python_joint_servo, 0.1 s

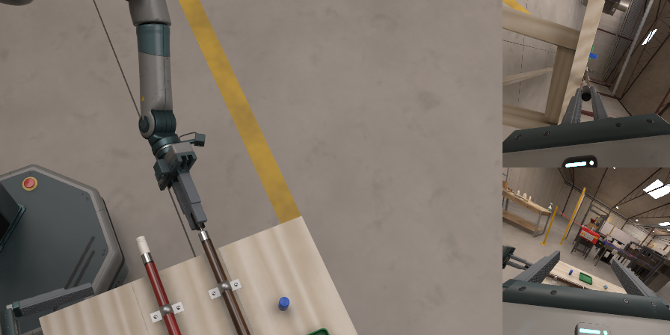R joints 34 79 -49 140 -7 -16 -118, 548 -214 314, 74 67 -7, 65 -68 33, 128. L joints 33 50 -83 105 -97 -31 78, 573 106 17, 71 -70 0, 30 30 91, 20. Torso joints 765. Camera 845 -339 1444, -14 39 -91, 92 38 2
right.servo_j([0.602, 1.372, -0.853, 2.443, -0.128, -0.276, -2.061])
right.gripper.move(0.128)
left.servo_j([0.571, 0.866, -1.452, 1.835, -1.695, -0.538, 1.368])
left.gripper.move(0.020)
torso.move(0.765)

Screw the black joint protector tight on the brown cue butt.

left.servo_j([0.532, 0.862, -1.395, 1.831, -1.731, -0.506, 0.723])
left.gripper.move(0.014)
